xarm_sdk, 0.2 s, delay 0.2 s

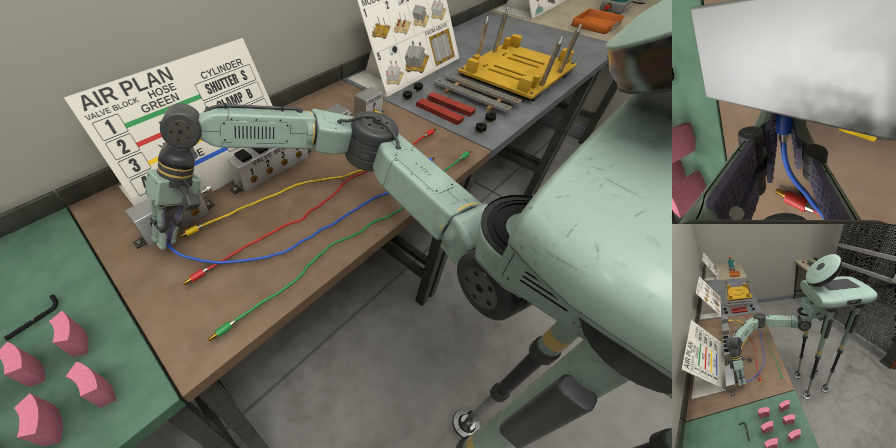R 781 342 39, 0 48 -88, 2 -88 -48, 13. Base. Camera 168 397 608, 51 -44 -74, -68 -74 -2
arm.set_servo_cartesian([781.3, 342.1, 38.8, -151.3, -0.3, 1.0])
arm.set_gripper_position(93)
base.move(0.0, 0.0, 0.0)

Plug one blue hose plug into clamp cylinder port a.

arm.set_servo_cartesian([800.3, 338.4, 40.1, -151.0, -1.6, -0.3])
arm.set_gripper_position(2)
base.move(0.1, 0.0, 0.0)
